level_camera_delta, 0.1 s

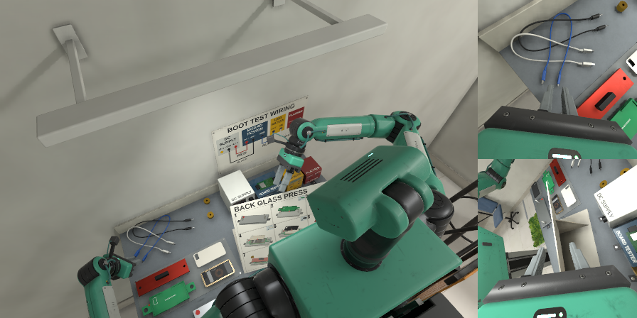R 102 816 556, -37 75 -55, -22 50 84, 50. L -458 1050 379, 20 86 46, 92 -1 -39, 18. Base. Camera 1108, -4 77 64, 100 5 0

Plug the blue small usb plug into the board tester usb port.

R500500500500500500500 L500510502500500500500 B500500500
